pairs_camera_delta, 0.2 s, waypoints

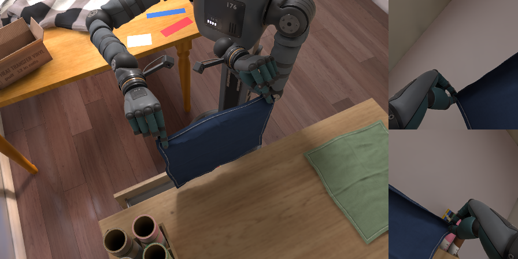R -69 28 685, 33 93 16, 22 9 -97, 0, tips 13 41 125, 16 52 126, 6 45 63, -11 43 56, -22 42 51. L 178 -75 737, 47 87 -14, -14 23 96, 0, tips 9 -43 124, 17 -50 125, 6 -45 63, -10 -43 56, -22 -41 51. Camera 1779, -2 -50 -87

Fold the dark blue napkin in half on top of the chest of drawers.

R: position x=+0 y=+0 z=+0 rotation rx=+0.1 ry=-0.1 rz=+0.1 thumb thumb_x=+4 thumb_y=+20 thumb_z=-7 index index_x=+4 index_y=-19 index_z=-8 middle middle_x=+0 middle_y=-1 middle_z=+1 ring ring_x=+0 ring_y=+0 ring_z=+0 little little_x=+1 little_y=-1 little_z=+1 | L: position x=+0 y=+0 z=+0 grip=+1 thumb thumb_x=+8 thumb_y=-18 thumb_z=-6 index index_x=+3 index_y=+18 index_z=-8 middle middle_x=+0 middle_y=+0 middle_z=+0 ring ring_x=+0 ring_y=+0 ring_z=+0 little little_x=+1 little_y=+1 little_z=+1
